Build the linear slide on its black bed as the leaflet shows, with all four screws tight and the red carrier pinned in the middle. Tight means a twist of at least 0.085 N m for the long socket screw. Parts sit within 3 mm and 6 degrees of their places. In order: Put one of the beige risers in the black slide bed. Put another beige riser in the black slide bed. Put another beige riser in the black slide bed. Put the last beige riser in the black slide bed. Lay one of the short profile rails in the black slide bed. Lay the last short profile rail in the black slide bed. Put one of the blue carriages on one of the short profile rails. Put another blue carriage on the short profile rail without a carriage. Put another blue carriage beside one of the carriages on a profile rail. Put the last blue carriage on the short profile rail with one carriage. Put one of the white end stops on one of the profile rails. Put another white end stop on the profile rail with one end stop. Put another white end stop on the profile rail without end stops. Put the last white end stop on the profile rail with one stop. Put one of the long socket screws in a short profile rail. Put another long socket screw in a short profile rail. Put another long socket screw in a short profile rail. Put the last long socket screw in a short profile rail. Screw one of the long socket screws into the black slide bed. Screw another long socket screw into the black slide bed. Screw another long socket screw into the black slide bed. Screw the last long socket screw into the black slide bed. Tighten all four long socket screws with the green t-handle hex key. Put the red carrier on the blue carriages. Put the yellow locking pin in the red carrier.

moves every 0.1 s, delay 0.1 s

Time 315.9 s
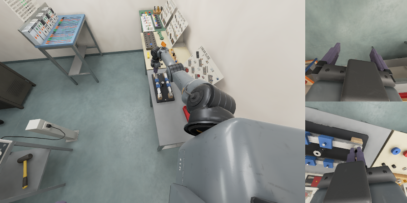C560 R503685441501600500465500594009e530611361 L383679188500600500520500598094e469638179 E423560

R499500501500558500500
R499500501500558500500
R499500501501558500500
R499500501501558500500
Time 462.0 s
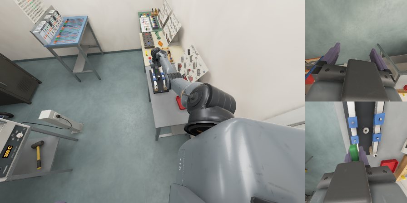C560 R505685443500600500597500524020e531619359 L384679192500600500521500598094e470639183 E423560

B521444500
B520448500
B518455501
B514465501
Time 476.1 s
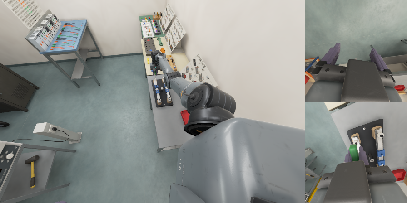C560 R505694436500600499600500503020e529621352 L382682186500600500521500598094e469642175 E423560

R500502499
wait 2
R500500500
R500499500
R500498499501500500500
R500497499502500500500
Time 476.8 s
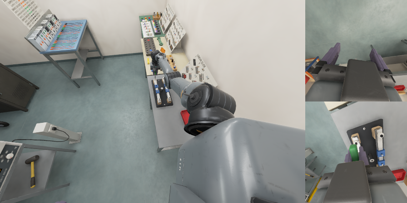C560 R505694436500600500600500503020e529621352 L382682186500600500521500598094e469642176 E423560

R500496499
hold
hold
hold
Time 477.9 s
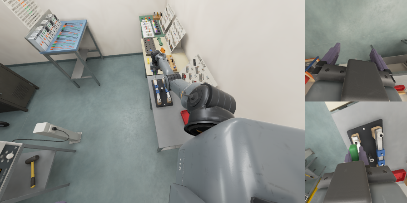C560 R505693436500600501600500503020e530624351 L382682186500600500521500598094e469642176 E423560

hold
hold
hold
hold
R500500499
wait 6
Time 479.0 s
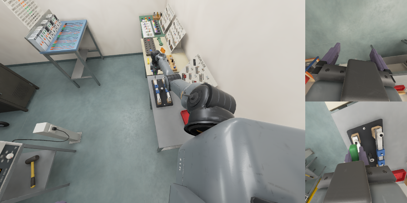C560 R505693435500600501600500503020e530624350 L382682186500600500521500598094e469642176 E423560

R501499501
hold
hold
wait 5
R500501500
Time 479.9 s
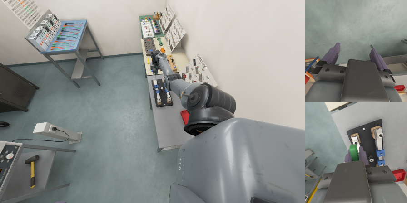C560 R505693436500600501600500503020e530624350 L382682186500600500521500598094e469642176 E423560

R500502500
R500502500
R500502500
R500503499
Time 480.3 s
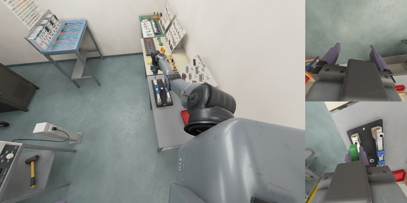C560 R505694436500600501600500503020e530624351 L382682186500600500521500598094e469642176 E423560

hold
R500503499
hold
R500500500
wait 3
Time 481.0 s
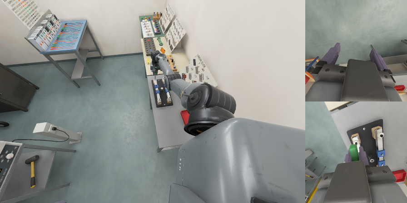C560 R505694436500600501600500503020e530624351 L382682186500600500521500598094e469642176 E423560

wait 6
R500500500
R500501500
R500502500
R500503500
R500503500500501500500
R500502500500504500500
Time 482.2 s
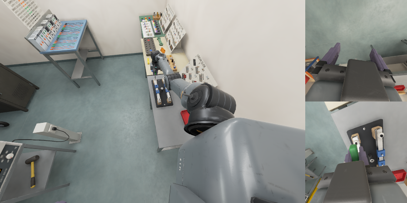C560 R505694436500600501600500503020e530623351 L382682186500600500521500598094e469642176 E423560

R500502499501506500500
R500502499501508500500
R500500500499498500500
R500500500499495500500
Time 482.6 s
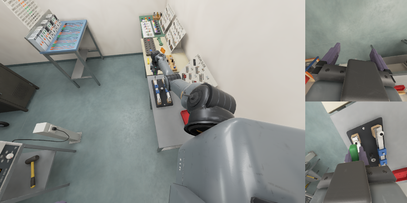C560 R505694436500600501600500495020e529623351 L382682186500600500521500598094e469642176 E423560

hold
hold
hold
hold
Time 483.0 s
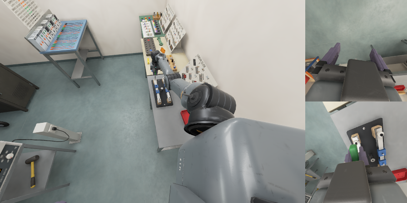C560 R505694436500600501600500499020e529623351 L382682186500600500521500598094e469642176 E423560

R500501500
R500503500
R500503500
hold
hold
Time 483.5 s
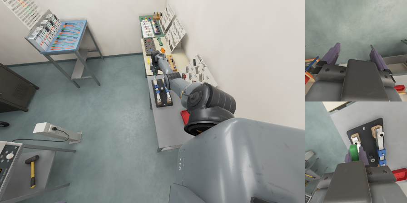C560 R505695436500600500600500499020e529622351 L382682186500600500521500598094e469642175 E423560

R500503499
hold
hold
R500502499
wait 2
R500503499
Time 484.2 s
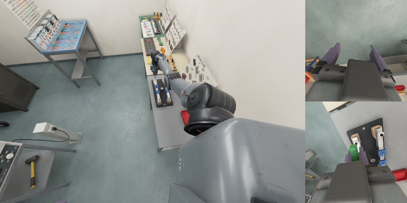C560 R505695436500600500600500499020e529623351 L382682186500600500521500598094e469642175 E423560

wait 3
R500502499500502500500
R500502499500509500500
R500503499500515500500
R500503499500518500500
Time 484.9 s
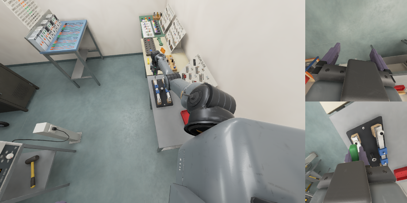C560 R505695436500600501599500487020e529623351 L382682186500600500521500598094e469642175 E423560

R500503498500517500500
R500502498500512500500
R500502498500509500500
R500500499500499500500
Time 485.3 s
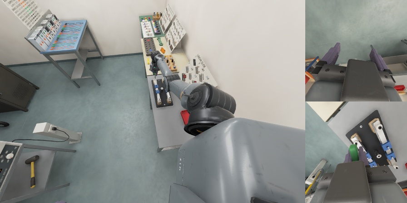C560 R505695436500600501596500470020e528625350 L382682186500600500521500598094e469642175 E423560

hold
hold
hold
hold
R500500500499503500505
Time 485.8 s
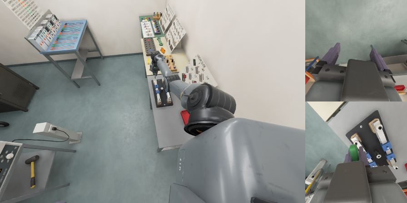C560 R505695436500600501596500473020e528625349 L382682186500600500521500598094e469642176 E423560

R500500500499505500500
R500500500500506500500
R500500500500507500500
hold
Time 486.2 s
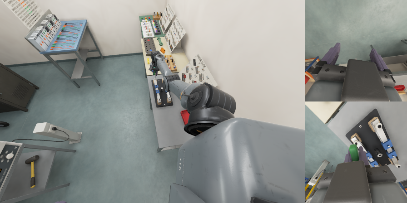C560 R505695436501600501594500465020e528625349 L382682186500600500521500598094e469642176 E423560

hold
hold
hold
R500500500500503500500
R500500500500505500500
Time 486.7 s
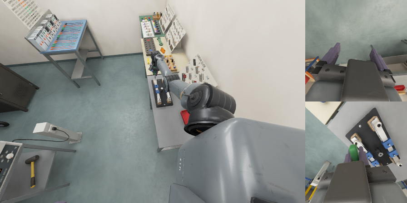C560 R505695436501600501593500463020e528625349 L382682186500600500521500598094e469642176 E423560

R500500500500506500500
R500500500500505500500
R500500500500503500500
hold
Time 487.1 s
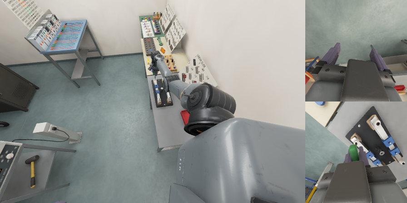C560 R505695436501600501591500458020e527625349 L382682186500600500521500598094e469642176 E423560

hold
R501500500500503501500
R501500500500505501500
R500500500500505500500
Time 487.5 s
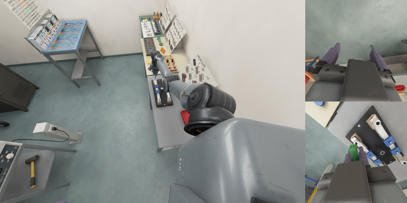C560 R505695436500600501589501455020e527625349 L382682186500600500521500598094e469642176 E423560

R500500500500505500500
hold
R500500500500502500500
hold
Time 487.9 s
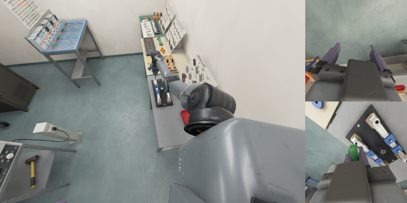C560 R505695436500600501588501452020e527626349 L382682186500600500521500598094e469642176 E423560

R501500501499502500500
hold
R500500500
hold
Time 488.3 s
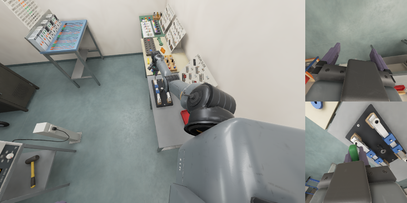C560 R505695436500600500587500451020e527625349 L382682186500600500521500598094e469642176 E423560

hold
R500500500500503500500
R500500500500505500500
R500500500500506500500
R500500500500505500500
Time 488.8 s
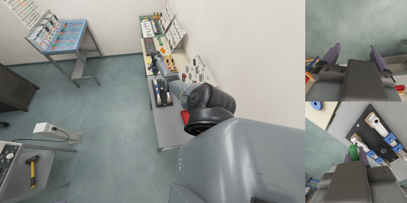C560 R505695436500600501585500447020e527625349 L382682186500600500521500598094e469642176 E423560

hold
R501500500500502500500
hold
hold
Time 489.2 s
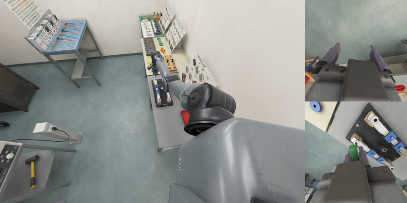C560 R505695436500600501584500445020e527625349 L382682186500600500521500598094e469642176 E423560

R500500500500503500500
R500500500500505500500
R501500500500506500500
R501500500500506500500
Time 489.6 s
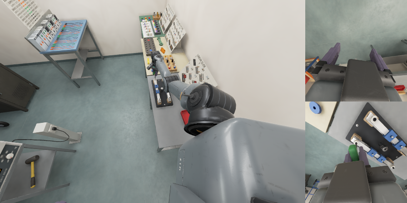C560 R505695436500600501581500442021e527625348 L382682186500600500521500598094e469642176 E423560

hold
R500500500500502500505
hold
hold
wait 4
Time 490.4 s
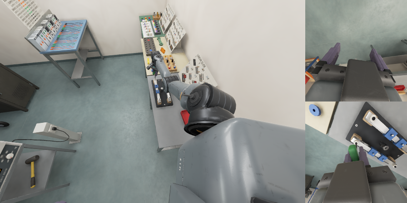C560 R505695436500600501579500439021e526626348 L382682186500600500521500598094e469642176 E423560

R501500500500498500490
R501500500500496500500
R500500501499496500500
R500500501499496500500
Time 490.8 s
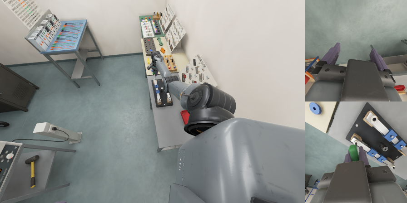C560 R505695436500600501582500442020e527626348 L382682186500600500521500598094e469642176 E423560

R500500500500497500500
hold
R500500500500499500500
hold
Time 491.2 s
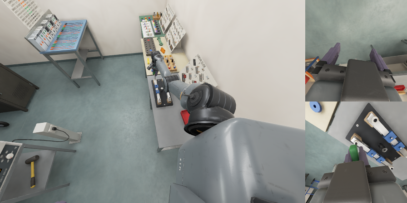C560 R505695436500600501584500446020e527625349 L382682186500600500521500598094e469642176 E423560

hold
hold
R500498500500498500500
R500494500500497500500
R501489500500498500500
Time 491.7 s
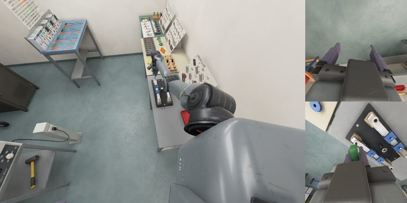C560 R505694436500600501585500447020e527625349 L382682186500600500521500598094e469642176 E423560

R505486501500497500500
R516489502500488500500
R528493504500479500500
R537496505500474500500
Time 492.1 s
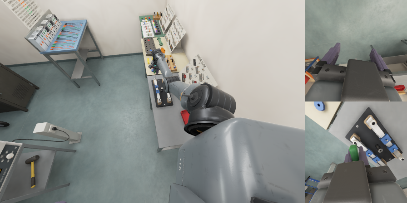C560 R510689436500600501591500460020e531627348 L382682186500600500521500598094e469642176 E423560

R538498506499472500500
R533500505499475500500
R526500504500481500500
R519501502500487500500
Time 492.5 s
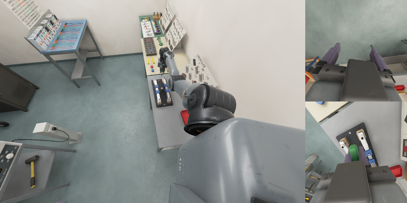C560 R523689439500600500600500494020e537625350 L382682186500600500521500598094e469642176 E423560

R511501502500492500500
R505501501500496500500
hold
R500500500
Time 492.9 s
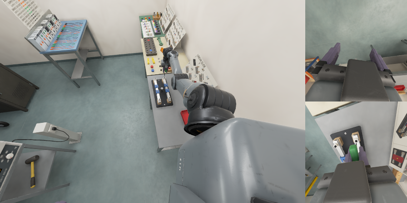C560 R529689439500600500600500508020e540624351 L382682186500600500521500598094e469642176 E423560

hold
hold
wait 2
R500502501500502500500
R500505501500504500500
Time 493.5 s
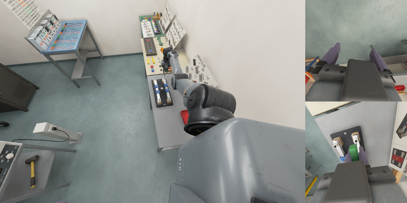C560 R529689439500600500600500508020e540624352 L382682186500600500521500598094e469642176 E423560

R500506501500505500500
R500506501500505500500
R500504502500505500500
R500503501500505500500
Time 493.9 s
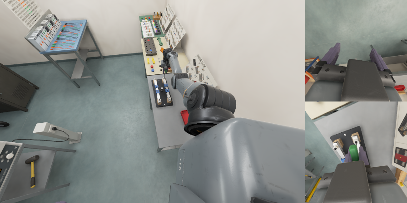C560 R529692440500600500600500501020e540623352 L382682186500600500521500598094e469642176 E423560

R500501501500505500500
R500501500500505500500
hold
R500500499
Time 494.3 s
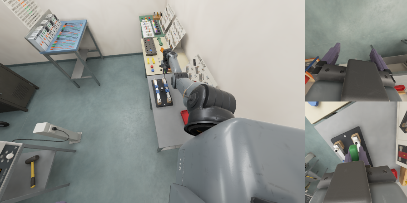C560 R529692440500600500600500493020e540623352 L382682186500600500521500598094e469642176 E423560

hold
hold
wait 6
R500499500
hold
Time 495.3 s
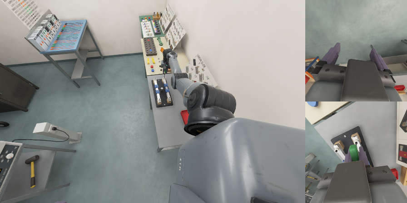C560 R529692440500600500600500493020e540623352 L382682186500600500521500598094e469642176 E423560

R500499500
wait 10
R500501500
R500502500
R500502500
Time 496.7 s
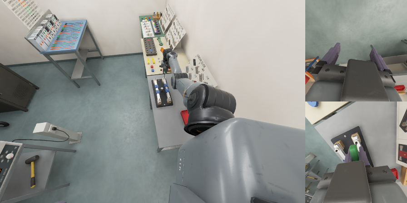C560 R529692440500600500600500493020e540623352 L382682186500600500521500598094e469642176 E423560

R500501501
R500501501
R500502500
hold
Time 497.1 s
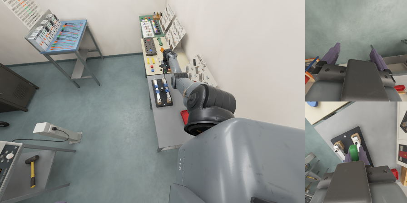C560 R529693440500600500600500493020e540623352 L382682186500600500521500598094e469642176 E423560

R500502499
R500502500
R500502500
R500502501
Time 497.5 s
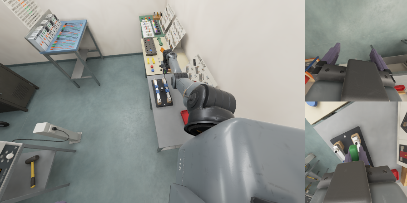C560 R529694440500600500600500493020e540622352 L382682186500600500521500598094e469642176 E423560

R500500500
hold
hold
hold
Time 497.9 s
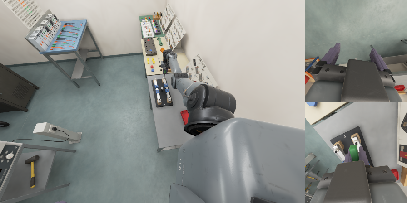C560 R529694440500600500600500493020e540623352 L382682186500600500521500598094e469642176 E423560

hold
R500500500
R500501500
R500502500
R500502500
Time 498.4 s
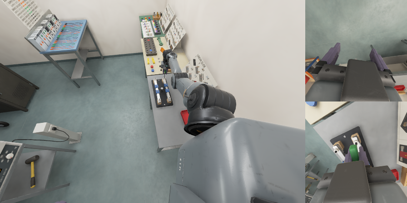C560 R529694440500600500600500493020e540623352 L382682186500600500521500598094e469642176 E423560

R500503500
hold
R500502499
R500502498
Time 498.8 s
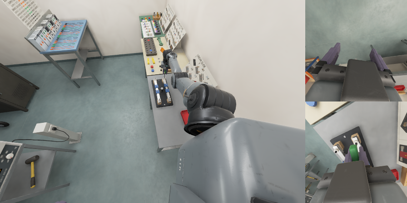C560 R529694440500600500600500493020e540622353 L382682186500600500521500598094e469642175 E423560

hold
R500503499
hold
hold
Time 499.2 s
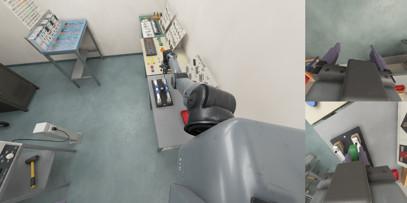C560 R529694440499600500600501493020e540622352 L382682186500600500521500598094e469642175 E423560

R500502499
hold
R500502500
R500503500
hold
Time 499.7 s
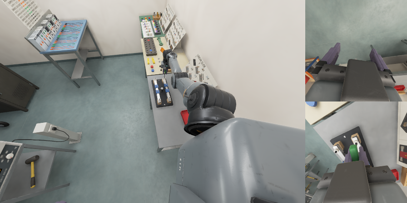C560 R529694440500600500600500493020e540622353 L382682186500600500521500598094e469642176 E423560

hold
R500502499
hold
hold
R499503499
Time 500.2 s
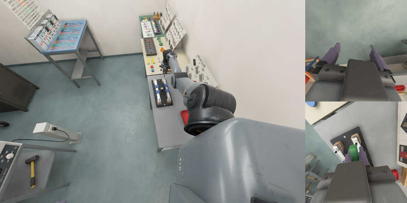C560 R529694440500600500600500493020e540622353 L382682186500600500521500598094e469642175 E423560

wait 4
R500502499
hold
hold
R500503499
hold
hold
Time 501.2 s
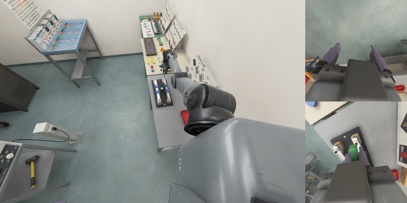C560 R529694440500600500600500493020e540622353 L382682186500600500521500598094e469642175 E423560

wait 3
R500502498
hold
R500503499
hold
